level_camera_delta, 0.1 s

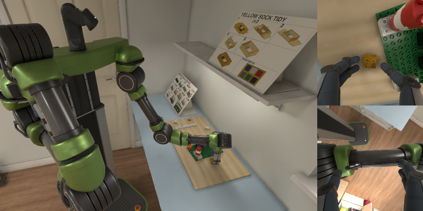R -305 305 379, 0 100 0, 76 0 -65, 126, tips 0 -75 146, 12 74 147, -12 74 147. L 372 874 750, 0 100 0, 3 0 100, 47, tips 0 32 145, 12 -32 147, -12 -32 147. Base. Camera 1699, 1 54 84, 100 -2 0

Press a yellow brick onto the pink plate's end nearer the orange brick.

R500500500500500500500 L500511499500500500491t500495500i500505500m500505500 B500500500
